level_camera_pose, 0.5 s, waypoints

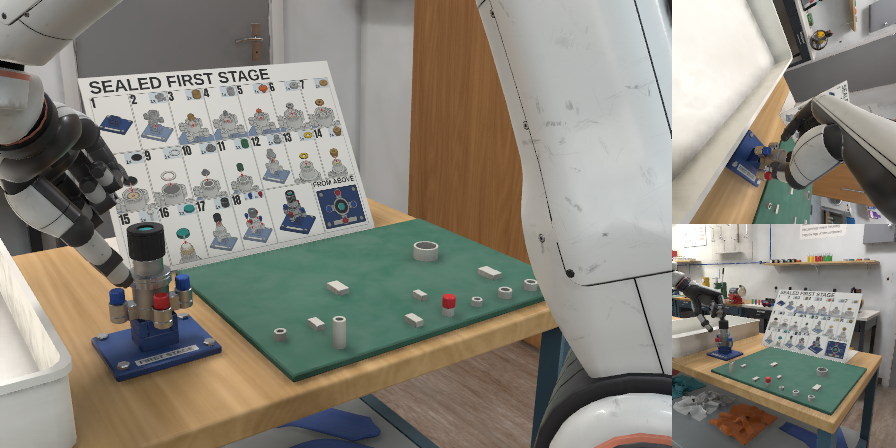R -244 287 724, 44 86 28, -52 -1 85, 28, tips 21 32 176, 22 101 178, 9 63 98, -14 58 89, -31 56 80. Base. Camera 406, 0 32 95, 100 0 0
R439572431544586528448499585028t500500500i500500500m500500500r500500500l500500500 B500500500

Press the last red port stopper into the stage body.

R456556434531591527435500576029t500499500m500499507r500499505l501500504
